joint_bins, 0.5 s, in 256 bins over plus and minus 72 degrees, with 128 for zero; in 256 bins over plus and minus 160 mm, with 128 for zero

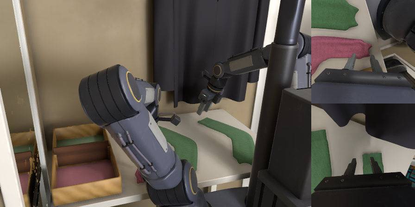R joints -17 27 -8 93 -13 43 -12, 551 -132 71, 34 18 -92, 46 -89 0, 42. L joints -31 -16 -13 134 -24 70 -89, 238 218 74, 0 -1 -100, -89 46 0, 43. Torso joints 292. Base. Camera -502 424 580, 88 -28 -38, -30 -95 1

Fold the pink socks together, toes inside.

136 125 129 129 131 129 118 97 128 128 128 128 128 128 128 100 128 128 128 128
